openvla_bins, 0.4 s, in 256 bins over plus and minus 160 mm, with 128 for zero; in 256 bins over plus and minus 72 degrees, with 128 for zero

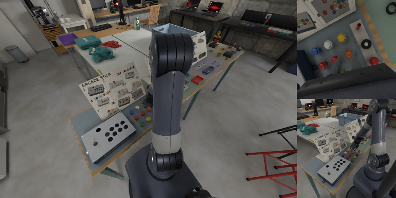R -3 52 794, -16 41 90, 85 -40 34, 29. Camera 711, 0 -64 -77

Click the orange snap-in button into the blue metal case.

129 127 130 128 128 128 67
